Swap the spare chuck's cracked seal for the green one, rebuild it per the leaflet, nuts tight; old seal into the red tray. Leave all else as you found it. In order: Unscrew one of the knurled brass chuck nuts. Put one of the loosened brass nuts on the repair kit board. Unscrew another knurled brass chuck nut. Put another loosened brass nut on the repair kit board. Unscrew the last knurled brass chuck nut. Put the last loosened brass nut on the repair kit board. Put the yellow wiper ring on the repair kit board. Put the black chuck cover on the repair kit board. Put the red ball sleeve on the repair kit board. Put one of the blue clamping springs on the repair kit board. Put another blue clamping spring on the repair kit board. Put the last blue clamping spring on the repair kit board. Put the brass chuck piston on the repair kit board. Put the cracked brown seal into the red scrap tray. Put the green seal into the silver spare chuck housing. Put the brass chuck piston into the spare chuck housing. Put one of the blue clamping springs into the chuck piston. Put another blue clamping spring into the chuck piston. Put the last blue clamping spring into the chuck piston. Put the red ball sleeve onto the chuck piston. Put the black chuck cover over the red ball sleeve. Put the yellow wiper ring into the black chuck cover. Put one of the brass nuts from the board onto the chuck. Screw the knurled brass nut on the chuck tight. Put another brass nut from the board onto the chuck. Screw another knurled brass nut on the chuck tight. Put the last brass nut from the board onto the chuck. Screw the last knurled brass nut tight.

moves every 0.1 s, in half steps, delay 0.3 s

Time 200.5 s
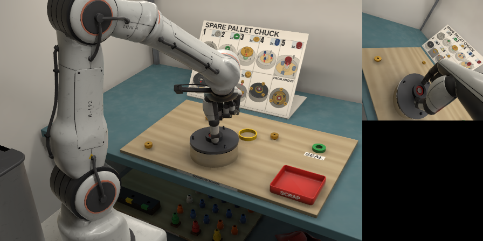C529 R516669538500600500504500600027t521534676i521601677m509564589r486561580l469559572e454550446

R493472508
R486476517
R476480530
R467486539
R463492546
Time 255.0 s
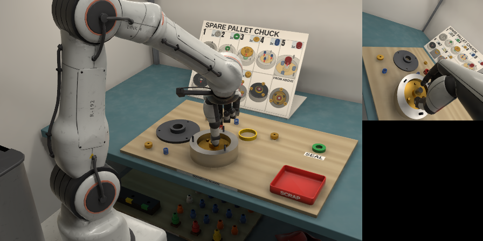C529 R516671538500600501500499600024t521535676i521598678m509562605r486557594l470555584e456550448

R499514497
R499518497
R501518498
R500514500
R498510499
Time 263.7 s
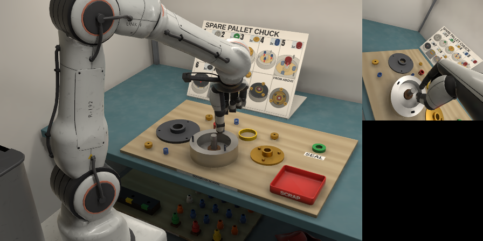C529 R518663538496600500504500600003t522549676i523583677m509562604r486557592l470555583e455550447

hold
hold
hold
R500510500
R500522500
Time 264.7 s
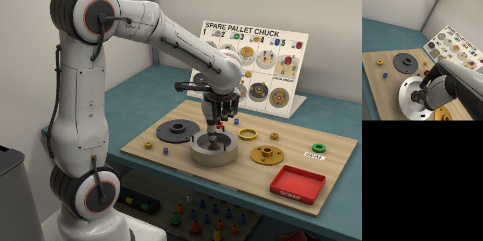C529 R514670538495600500504500600007t522546676i522586678m509562605r486557594l470555585e455550448

R498518499
R501512498
R501508498
R499504497
R498502499
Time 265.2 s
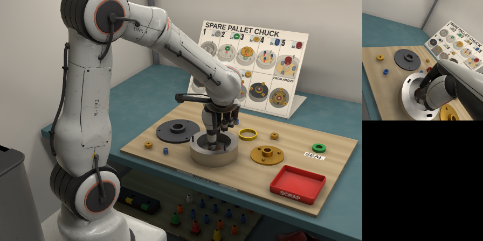C529 R514678538495600500505500600007t522546676i522586678m509562605r486557594l470555585e459551451

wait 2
Ri500502501
hold
Rt500502501i500499501
Rt500504500i500495500
Rt500505500
Rt500505498i500495498
Rt501512497i502489496m500500497r500500497l501500497
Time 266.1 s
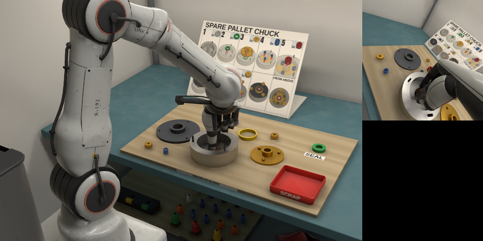C529 R514679538495600500505500600007t522546677i522587679m509562605r486557594l470555585e459552451

Rt502518494i503483494m500499495r500500496l501501496
Rt502520494i503482494m500500495r500500496
Ri503481493m500500495r500500496l501501496
Rm500500496r500500496
Rm500500496r500501496l501501497
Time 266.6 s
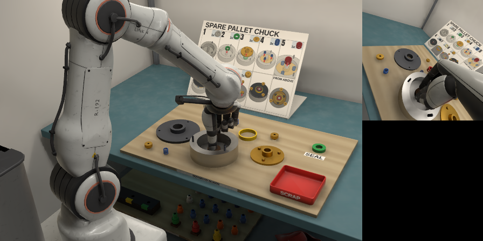C529 R514679538495600500505500600003t522548677i523583678m509562602r486557591l470556582e459552451

Rm500500496r500501496l500501497
Rm500500496r500501496l500501497
R499496497m500500496r499501496l500501497
R499490497m500500496r499501497l500501497
R498480499
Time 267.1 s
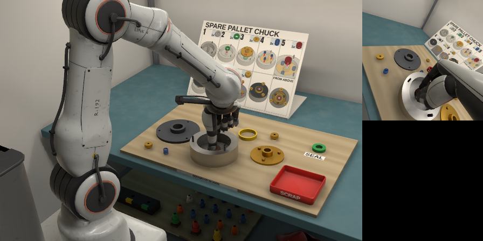C529 R514679538495600500505500600003t522548677i522582678m509562596r486558585l470558577e459552451

R500472500m500501497r500502498l500501498
R503468499t501519494i503484495m500502498
R508470498t497513495i502488496
R510470499t497511496i502489496r499502499
R510472499
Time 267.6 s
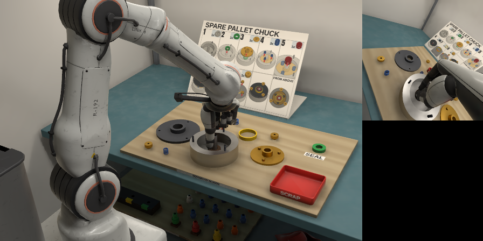C529 R513676538494600500505500600000t525555675i524576676m509562590r486559581l469559573e458551450

R510470499t497509497i501490497
R508470498t496508497i500492497
R509472496t496506498i500493498
R504476497t497504499i501496499
R501474498t497494502i499507502m499498512r500496510l501497509
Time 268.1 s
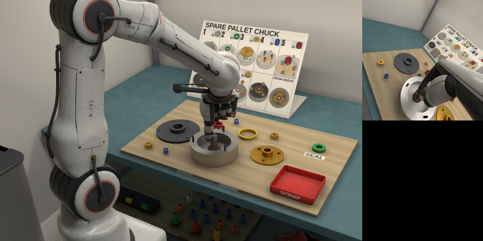C529 R513670538494600500505500600000t527558674i524574676m509564589r485561579l469560572e455550447

R502476496
R503486495
Rm500500503r500500503
Rm500500503r500500503l500500502
Rt500499500i500502500m500500503l500500502
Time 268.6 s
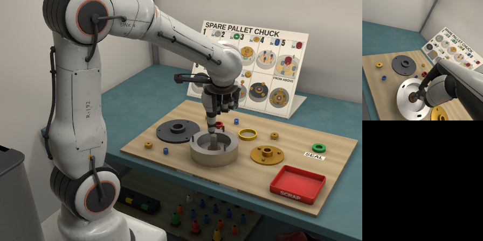C529 R514663538495600500505500600000t522554676i523579678m509562598r485558587l469557579e452550445

R504498497t500493500i499507500m500500503r500500503l500500502
R511496497501500498500t499488500i498512500m500500503l501499502
R520494497500500496500t500484500i499516500
R524494497t500488500
R526494498500500496500
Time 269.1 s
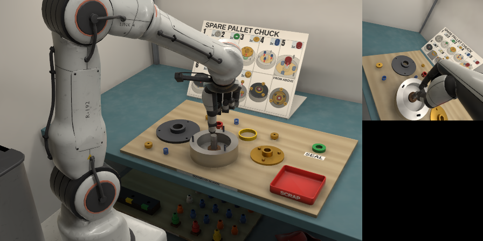C529 R515662537495600500505500600001t522550676i523583678m509562604r486557592l469557583e452550445

R529496498500500496500
R524496497i499501500
R520496497499500497500
R510498499
hold
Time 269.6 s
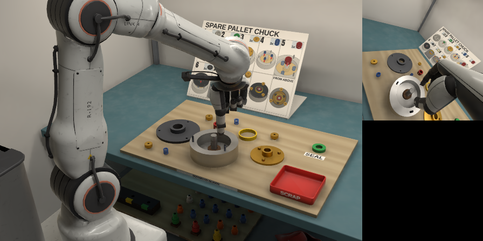C529 R521661537498600500505500600025t521534676i522599678m509562606r486557593l470556584e455550446

hold
R489500499t500501500i500499500
R477502501501500503500t500506500i500494500
R461506504502500505500t500512500i500489500
R452512503502500505500t500503499i500497499m500500499
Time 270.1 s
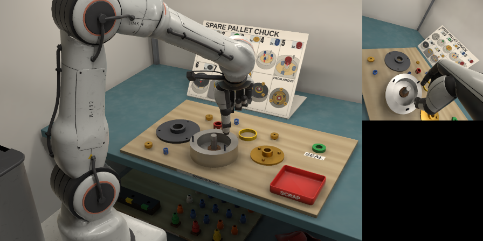C529 R524661537499600500505500600025t521534676i521599678m509562606r486557593l470556584e456550447

R462516502500500504500t500499500i500499500
R477518501t500502500i500496500
R491510500501500503500t500502501i500497501
Rt500504500i500496500
Rt500501500i500498500
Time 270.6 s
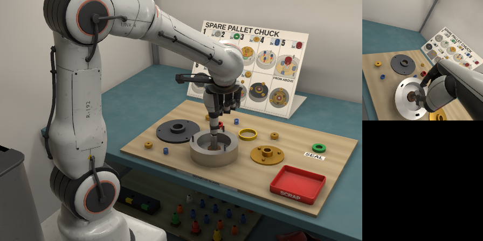C529 R515664538496600500505500600016t521540676i522592678m509562605r486557593l470556584e453550446

Rt501507498i501492498m500500498r500500498l500500499
R500500500t500502500i500499500m500500501r500500501l501500500
R500510500t500503499i500497499m500500501r501500500
R501520498t500506499i501494498m500500497r500500497l501500497
R501530498t500499500i500501500m500500501r500500501l500500501
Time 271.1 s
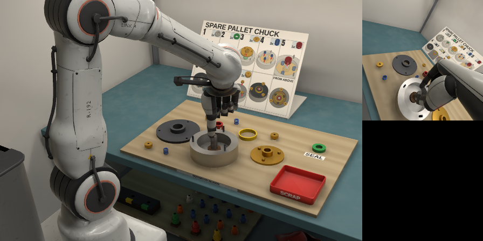C529 R514665538495600500505500600008t522544676i522586678m509562604r486557593l470556584e453550446

R500536500t499498501i499505501m500500501r500500501l500500501
R500538500t499496502
R498536499t499499501i499503501
R499526497
R499518497
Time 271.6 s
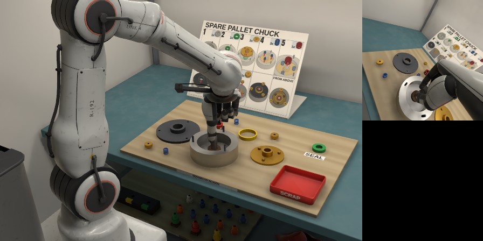C529 R514671538495600500505500600006t522546676i523585677m509562605r486557593l470555584e456551448

R501512498
R500508500
R498504499
R498504499t500501500
hold
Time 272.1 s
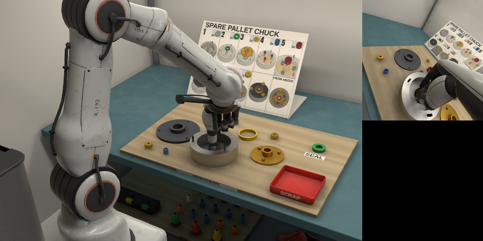C529 R514679538495600500504500600008t521545677i522588678m509562605r486557594l470556584e459552451

hold
Rt500504500i500497500
Rt500506500i500494500
Rt500503500i500497500
Rt501509497i501492497m500500498r500500499l500500499
Rt501516495i502486495m500499495r500500496l500500496
Rt502521493i503483494l501501496
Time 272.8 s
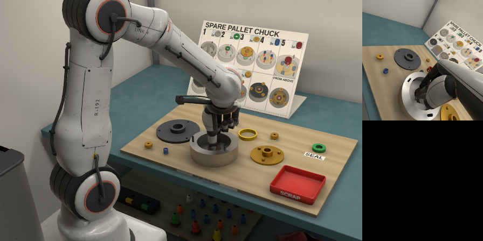C529 R514679538495600500505500600006t521546678i522585679m509562605r486557594l470556584e460552451

Ri503483494m500500495r500500496l501501496
Rt502521493i503482493m500500495r500500496l501501496
Rr500500496
Rm500500496r499501496l500501497
Ri503482494m500500496r499501496l500501497
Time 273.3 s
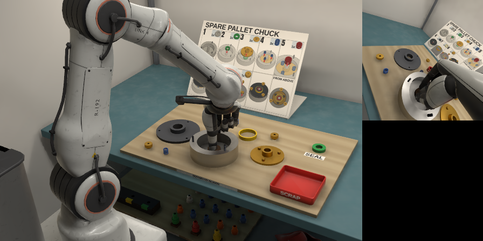C529 R514679538495600501505500600003t522548677i523583678m509562599r486557589l470557580e460552451

R498502499
R498496499m500500496r500501496l500501497
R498490499
R498482499i503482493m500501497r500502498l500501498
R500472500
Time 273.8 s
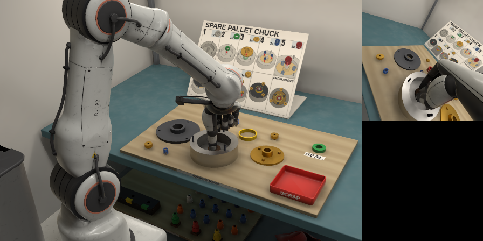C529 R514679538495600501505500600003t521548677i522583678m509562594r486558583l469558575e460552451

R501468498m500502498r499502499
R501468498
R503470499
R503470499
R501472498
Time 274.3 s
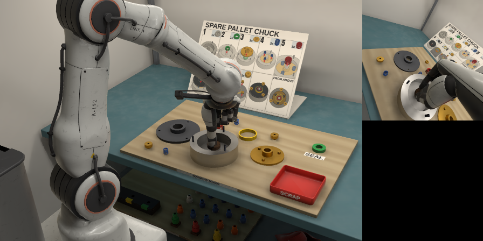C529 R514674538495600501505500600003t522549676i522583678m510564590r486560580l469559573e457551449

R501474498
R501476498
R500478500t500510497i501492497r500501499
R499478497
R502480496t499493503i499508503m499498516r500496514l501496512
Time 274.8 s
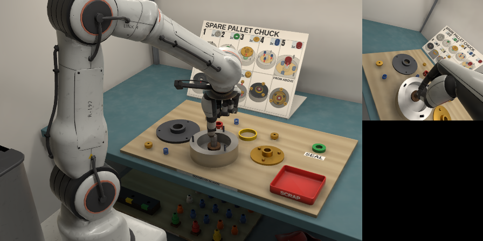C529 R514667538495600501505500600000t523558674i524574675m510564589r485560580l469559573e454550447

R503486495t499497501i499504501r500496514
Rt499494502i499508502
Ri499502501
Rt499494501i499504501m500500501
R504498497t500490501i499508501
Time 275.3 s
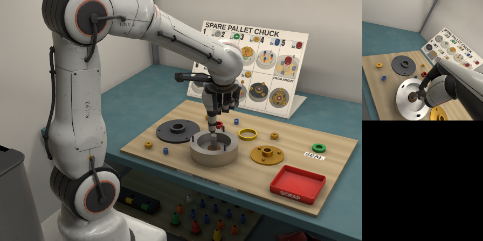C529 R515662538495600500505500600000t522555675i523579677m509562604r486557592l469555583e452550445

R511496497499500497500t500486500i499513500
R520494497t500485500i499515500
R526494498500500496500
R529496498500500496500t500495500
R527496497500500496500
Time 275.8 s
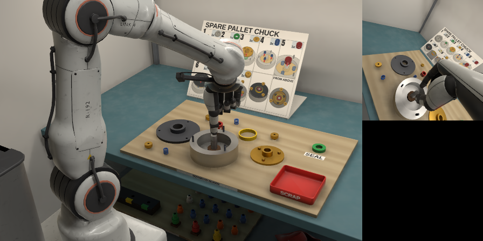C529 R516662537496600500505500600014t521541677i522591678m509562606r486557593l469555584e453550445

R524496497500500496500
R519496499
R510498499
hold
hold
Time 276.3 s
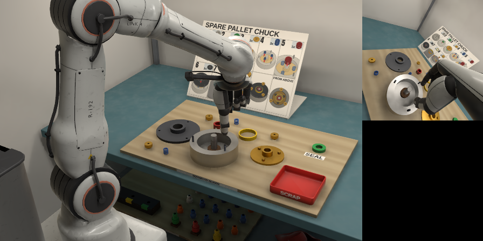C529 R524661537499600500505500600025t521534677i522599678m509562606r486557593l469555584e455550447

R488500500t501503500
R477502501499500502500t501508500i500494500
R461506501500500504500t500511500i500489500
R452512503501500507500t500505500
R462516502502500505500t500504500i500495500
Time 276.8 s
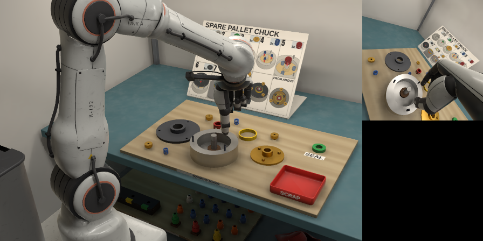C529 R523661537499600500505500600024t521535677i522599678m509562606r486557593l469555584e455550447

R478518499t500501500
R491510500t500506499i500495499m500500498r500500498l501501499
Rt499500500i500499500m500499500r500500501l501500500
Rt500505499i501495499m500500499r500500499l501500499
Rt500499500i500501500m500500501r500500501l500500501
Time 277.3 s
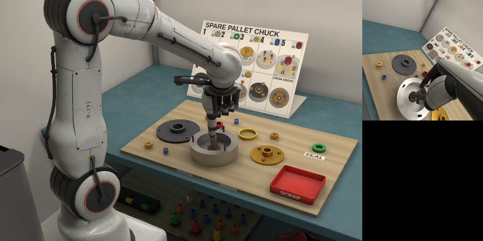C529 R514665538496600500505500600010t522544677i522589678m509562605r486557593l469555584e453550446

R499500497
R499510497t500498501m500500501
R500520500499500502500
R500532500
R500536500
R499538497
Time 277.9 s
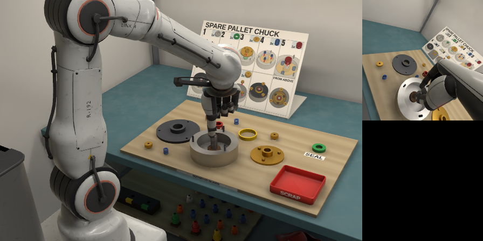C529 R514666538496600500504500600007t521546676i522586678m509562605r486557594l470556585e453550446

R499532497
R499526497
R498520499
R498512499
R498508499
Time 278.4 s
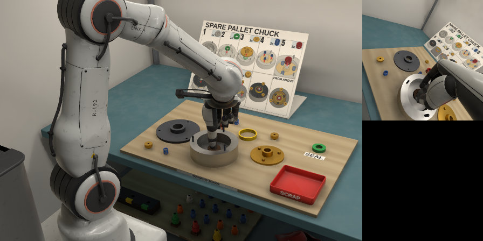C529 R514675538494600500504501600007t521546677i522587678m509562605r486557594l470556585e458551450

hold
R501504498i499501501
hold
hold
hold
Rt500504499i500498500
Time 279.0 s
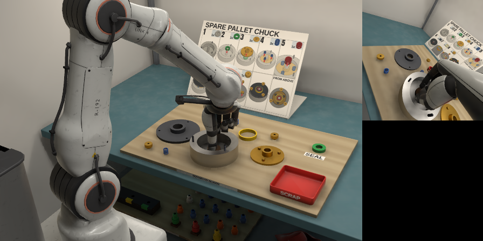C529 R514679538495600500504500600007t521546677i522586678m509562605r486557594l470556585e460552451

Ri500497499
Rt501512497i502489497m500500497r500501497l501500497
Rt501518494i503483494m500499495r500500496
Rt501520494i503482494r500500496l501501496
Rm500500495r500500496l501501496
Rt501519494m500500495r500500496
R498504499500498500500r500501496l501501497
Rm500500496r500501496l500501497
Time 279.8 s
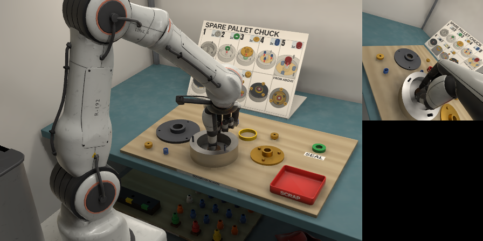C529 R514679538495600500505500600002t522549676i523583678m509561601r486557590l470556581e460552451

Rm500500496r500501496l500501497
R498502499m500500496r500501496l500501497
R498496499m500500496r500501496l500501497
R498490499
R498480499m500501497r499502498l500501498
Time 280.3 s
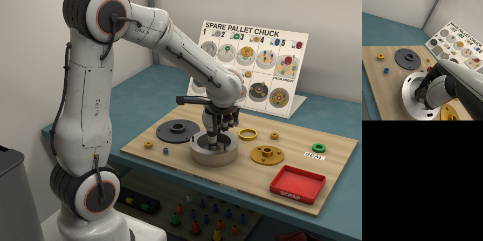C529 R514679538495600500504500600002t522549676i523583678m509562594r486558583l470558576e460552451

R500472500
R501470498
R501472498
R501470498
R500470500
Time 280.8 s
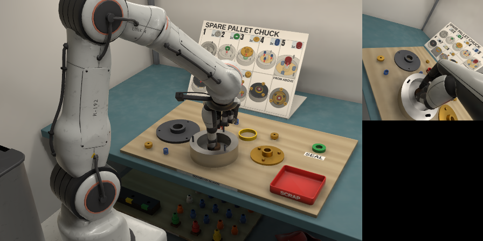C529 R514675538495600500504500600003t522549676i523583678m509563589r486560580l469560572e458551450

R500472500
R501474498
R501476498
R501478498
R501476498
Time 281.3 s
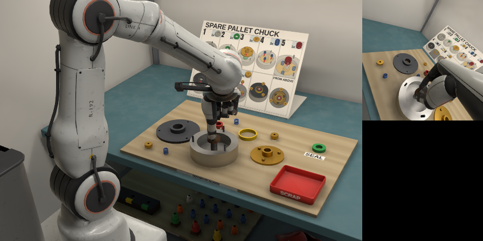C529 R514668538495600500504500600003t521549676i523583678m509563589r485560580l469560572e455550447

R503476495
R513480484
R526484473
R534492468500500500500
R537496466
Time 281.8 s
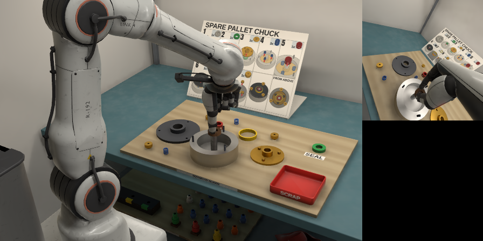C529 R515662537495600500504500600003t521549676i523583678m509563589r485560580l469560572e453550445

R537498466
R538498464499500497500
R545500456
R554500448
R567500437498500499500
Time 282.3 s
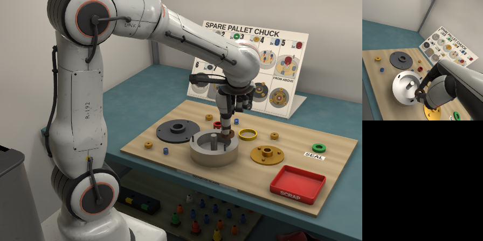C529 R525660529495600501504499600003t521549676i523583678m509563589r485560580l469560572e454550445

R574500431
R577500426499500497500
R580500425497500496500
R576500428
R576504428497500496500
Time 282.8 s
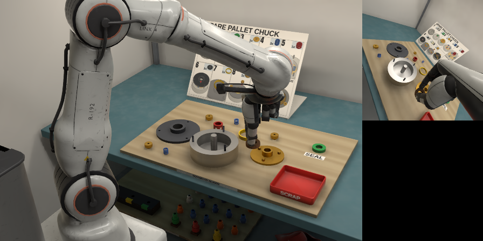C529 R542660513497600501504499600003t521549676i523583678m509563589r485560580l469560572e461551445

R571518434
R556534449
R535546467
R518548480
R506536494
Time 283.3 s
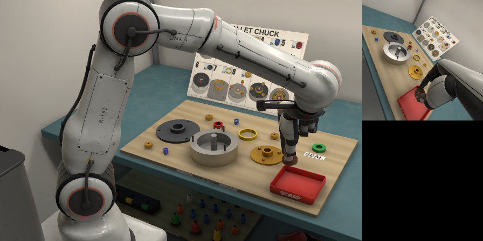C529 R563663494499600501504499600003t521549676i523583678m509563589r485560580l469560572e474555443

R501522498
R497508501
R497502501
hold
hold
